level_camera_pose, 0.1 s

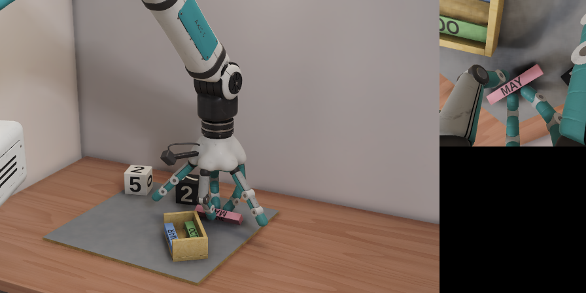R -1 585 1272, 0 100 0, 48 0 88, 26, tips 0 -21 147, 113 -37 129, 12 17 146, -12 17 147, -113 -37 129. Base. Camera 618, 0 34 94, 100 -1 0
R500646568500600500548500588026t500500500i500500500m500500500r500500500l500500500 B500500500

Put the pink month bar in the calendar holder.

R501648569500600500548500588027i500501501m501501501r500501501l500501500
